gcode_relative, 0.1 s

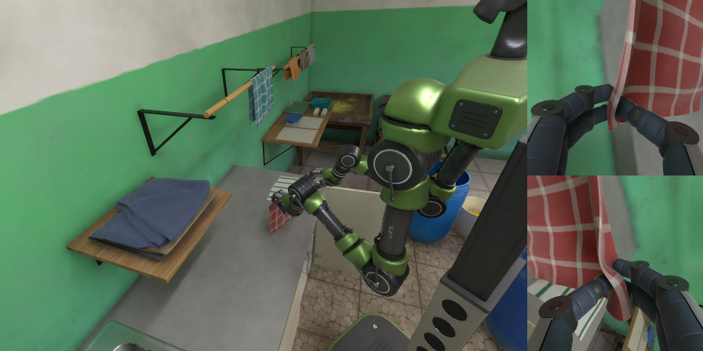R 554 37 1128, 83 30 -47, 47 7 88, 0, tips 0 -6 146, 12 6 148, -12 6 147. L 523 247 1129, 89 -5 -46, -46 -7 -88, 0, tips 0 6 142, 12 -9 145, -12 -9 145. Base. Camera -168 761 1838, 69 -46 -56, -58 -81 -5

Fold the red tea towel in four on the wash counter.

T1 G91 G1 X0.0 Y0.0 Z0.0 A0.0 B0.0 C0.0 S0.2
